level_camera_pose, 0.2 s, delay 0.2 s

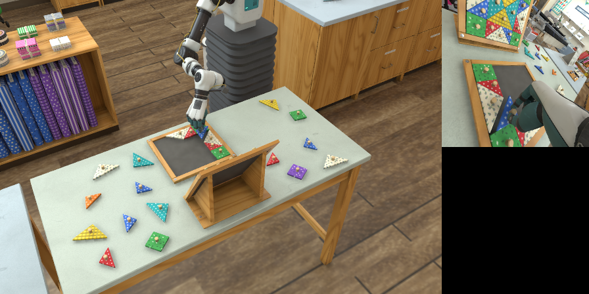R -114 1123 1342, 0 100 0, -35 1 -94, 3, tips 15 33 124, 16 56 126, 7 44 66, -10 41 59, -22 41 53. Base. Camera 1182, -2 68 74, 100 2 0
R472781585500600500465501406003t500500500i500500500m500500500r500500500l500500500 B500500500

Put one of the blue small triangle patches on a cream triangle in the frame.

R471783585499600500468499405001t501508498i501492497l501499500
